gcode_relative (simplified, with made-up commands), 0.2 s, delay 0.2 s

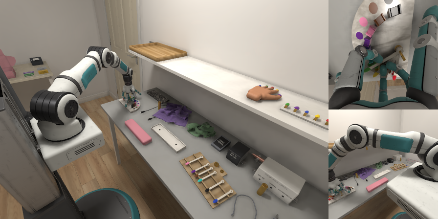R 610 425 38, 0 -1 -100, -39 92 -1, 14, tips 0 -15 133, 110 -36 132, 9 12 132, -9 12 133, -112 -37 130. Base. Camera 17 -599 745, 58 59 -57, 73 -68 4

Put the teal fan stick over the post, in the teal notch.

G91 G1 X-0.6 Y-0.4 Z1.5 A0.0 B0.0 C0.0 S14.4
